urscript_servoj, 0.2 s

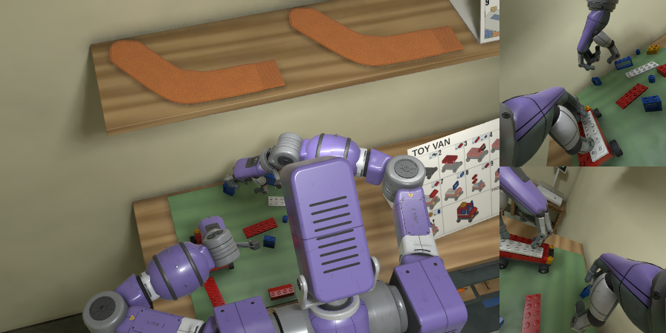R joints 120 23 -91 83 89 -51 -1, 588 43 893, 0 0 -100, 50 87 0, 25, tips 17 19 107, 17 75 107, 6 43 74, -10 40 66. L joints 98 60 -74 140 39 -87 78, 455 161 881, 7 0 -100, -100 -1 -7, 40, tips 15 -20 124, 23 -75 125, 6 -74 125, -10 -40 67. Torso joints 346. Base. Camera -371 313 2361, 57 -16 -81, -28 -96 0
servoj([2.0989, 0.4043, -1.5917, 1.4460, 1.5491, -0.8903, -0.0125]) # right
rq_move(189) # right
set_thumb([0.017, 0.019, 0.107]) # right
set_index([0.017, 0.075, 0.107]) # right
set_middle([0.006, 0.043, 0.074]) # right
set_ring([-0.010, 0.040, 0.066]) # right
servoj([1.7166, 1.0486, -1.2911, 2.4452, 0.6730, -1.5149, 1.3529]) # left
rq_move(149) # left
set_thumb([0.015, -0.020, 0.124]) # left
set_index([0.023, -0.075, 0.125]) # left
set_middle([0.006, -0.074, 0.125]) # left
set_ring([-0.010, -0.040, 0.067]) # left
set_torso([0.346])
set_base([0.000, 0.000, 0.0000])

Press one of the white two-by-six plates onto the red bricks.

rq_move(188) # right
set_ring([-0.010, 0.040, 0.065]) # right
servoj([1.7009, 1.0434, -1.3005, 2.4377, 0.6481, -1.5065, 1.3576]) # left
rq_move(147) # left
set_thumb([0.015, -0.019, 0.124]) # left
